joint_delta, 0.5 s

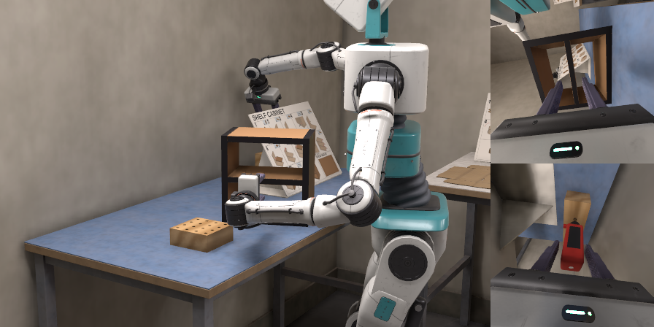R joints 100 54 -120 45 80 -85 104, 484 -683 172, -18 -47 -86, 93 -37 1, 66. L joints 1 41 -17 93 131 -75 -8, 365 117 129, 1 -100 0, 1 0 -100, 50. Torso joints 380. Base. Camera -29 2007 605, 22 -95 -21, -97 -22 0

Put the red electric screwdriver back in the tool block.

R528496486516505481508500 L500500500500501500500500 B500500500
